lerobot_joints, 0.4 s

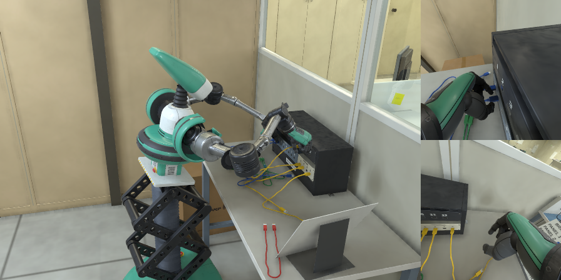R joints 143 83 -118 126 -112 81 -94, 491 -325 1041, 17 20 -97, 78 -62 1, 14, tips 15 26 124, 16 67 126, 6 44 74, -10 40 66, -22 39 59. L joints 105 15 -115 73 -120 86 -17, 671 132 875, 52 -6 -85, -4 -100 5, 7, tips 7 -34 122, 15 -67 126, 7 -45 63, -10 -43 56, -22 -42 51. Torso joints 212. Base. Camera -487 -1559 1776, 37 83 -41, 91 -41 0
{"right_j1.pos": 143.5, "right_j2.pos": 82.7, "right_j3.pos": -117.7, "right_j4.pos": 125.6, "right_j5.pos": -111.5, "right_j6.pos": 80.8, "right_j7.pos": -93.9, "right_grip.pos": 15, "right_thumb_x.pos": 14.9, "right_thumb_y.pos": 26.3, "right_thumb_z.pos": 124.4, "right_index_x.pos": 15.6, "right_index_y.pos": 67.5, "right_index_z.pos": 125.6, "right_middle_x.pos": 6.1, "right_middle_y.pos": 43.7, "right_middle_z.pos": 73.9, "right_ring_x.pos": -10.1, "right_ring_y.pos": 39.9, "right_ring_z.pos": 65.8, "right_little_x.pos": -21.6, "right_little_y.pos": 38.8, "right_little_z.pos": 59.3, "left_j1.pos": 105.5, "left_j2.pos": 15.5, "left_j3.pos": -114.9, "left_j4.pos": 72.6, "left_j5.pos": -119.8, "left_j6.pos": 85.7, "left_j7.pos": -17.5, "left_grip.pos": 7, "left_thumb_x.pos": 7.0, "left_thumb_y.pos": -34.1, "left_thumb_z.pos": 121.5, "left_index_x.pos": 14.9, "left_index_y.pos": -67.2, "left_index_z.pos": 125.5, "left_middle_x.pos": 6.8, "left_middle_y.pos": -44.8, "left_middle_z.pos": 63.4, "left_ring_x.pos": -10.3, "left_ring_y.pos": -42.9, "left_ring_z.pos": 56.3, "left_little_x.pos": -22.1, "left_little_y.pos": -41.7, "left_little_z.pos": 50.7, "t1.pos": 211.8, "forward.pos": 0.0, "left.pos": 0.0, "turn_left.pos": 0.0}

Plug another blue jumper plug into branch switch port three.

{"right_j1.pos": 137.8, "right_j2.pos": 81.1, "right_j3.pos": -118.2, "right_j4.pos": 129.1, "right_j5.pos": -115.9, "right_j6.pos": 67.9, "right_j7.pos": -85.0, "right_grip.pos": 15, "right_thumb_x.pos": 14.6, "right_thumb_y.pos": 26.2, "right_thumb_z.pos": 124.1, "right_index_x.pos": 15.5, "right_index_y.pos": 67.5, "right_index_z.pos": 125.5, "right_middle_x.pos": 6.0, "right_middle_y.pos": 43.7, "right_middle_z.pos": 74.0, "right_ring_x.pos": -10.2, "right_ring_y.pos": 40.0, "right_ring_z.pos": 65.9, "right_little_x.pos": -21.4, "right_little_y.pos": 38.7, "right_little_z.pos": 59.3, "left_j1.pos": 115.4, "left_j2.pos": 31.6, "left_j3.pos": -115.0, "left_j4.pos": 94.9, "left_j5.pos": -119.2, "left_j6.pos": 87.0, "left_j7.pos": -25.0, "left_grip.pos": 14, "left_thumb_x.pos": 14.1, "left_thumb_y.pos": -27.2, "left_thumb_z.pos": 124.3, "left_index_x.pos": 15.0, "left_index_y.pos": -67.9, "left_index_z.pos": 125.5, "left_middle_x.pos": 5.8, "left_middle_y.pos": -43.1, "left_middle_z.pos": 72.1, "left_ring_x.pos": -10.2, "left_ring_y.pos": -39.5, "left_ring_z.pos": 62.8, "left_little_x.pos": -20.8, "left_little_y.pos": -38.7, "left_little_z.pos": 58.2, "t1.pos": 211.9, "forward.pos": 0.0, "left.pos": 0.0, "turn_left.pos": 0.0}
